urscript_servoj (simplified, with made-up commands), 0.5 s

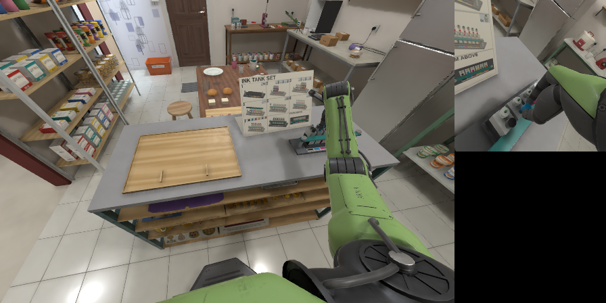R joints 49 40 63 -91 44, 584 -580 133, 0 0 -100, 34 -94 0, 4, tips 14 32 124, 16 58 126, 7 45 65, -10 42 57. Torso joints 691. Base. Camera 127 -17 584, 65 -14 -75, -21 -98 0
servoj([0.8575, 0.6941, 1.0963, -1.5839, 0.7706])
rq_move(245)
set_thumb([0.014, 0.032, 0.124])
set_index([0.016, 0.058, 0.126])
set_middle([0.007, 0.045, 0.065])
set_ring([-0.010, 0.042, 0.057])
set_torso([0.691])
set_base([0.000, 0.000, 0.0000])

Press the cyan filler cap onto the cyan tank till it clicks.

servoj([0.8469, 0.6898, 1.0938, -1.5735, 0.7786])
rq_move(255)
set_thumb([0.016, 0.046, 0.120])
set_index([0.017, 0.046, 0.121])
set_middle([0.007, 0.045, 0.063])
set_ring([-0.010, 0.043, 0.057])
set_base([0.000, 0.000, -0.0004])
